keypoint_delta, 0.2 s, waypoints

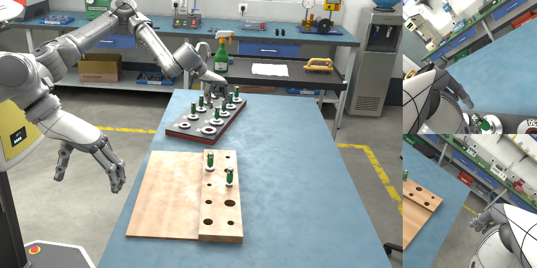R -208 432 638, 0 100 0, 99 0 -15, 104, tips 9 -10 133, 25 112 135, 7 113 135, -11 113 131. L 83 583 1385, 7 100 3, -96 8 -26, 20, tips 14 -25 134, 19 -74 135, 7 -48 72, -11 -44 64. Base. Camera 694, 2 46 89, 100 -3 0

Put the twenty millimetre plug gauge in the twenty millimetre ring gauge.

R500500500 L506488421492500500506499493t499504500i498494501m499501507r500501506 B500500500
